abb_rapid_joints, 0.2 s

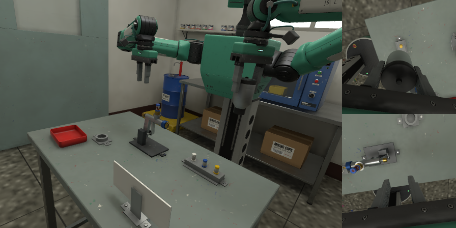R joints 94 45 -80 113 97 -100 69, 522 -185 277, 0 0 -100, 0 -100 0, 36. L joints 135 49 -122 114 117 -82 121, 503 245 334, 0 -1 -100, 91 -41 0, 58. Torso joints 634. Base. Camera 1076 467 436, -72 -61 -34, -67 73 10
T_ROB_R: MoveAbsJ [93.9,44.6,-80.3,112.7,97.1,-100.3,68.9], vmax, fine, tool0;
T_ROB_R: g_MoveTo 36.4;
T_ROB_L: MoveAbsJ [134.7,48.6,-122.2,113.8,117.4,-82.4,121.2], vmax, fine, tool0;
T_ROB_L: g_MoveTo 57.7;
Set_torso [634.4];
Set_base [0.0,0.0,0.0];

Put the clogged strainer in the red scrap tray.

T_ROB_R: MoveAbsJ [93.1,37.4,-81.4,109.6,95.6,-98.8,72.8], vmax, fine, tool0;
T_ROB_L: MoveAbsJ [137.0,55.8,-124.3,114.3,115.2,-86.2,115.9], vmax, fine, tool0;
T_ROB_L: g_MoveTo 48.6;
Set_base [0.0,0.1,0.0];
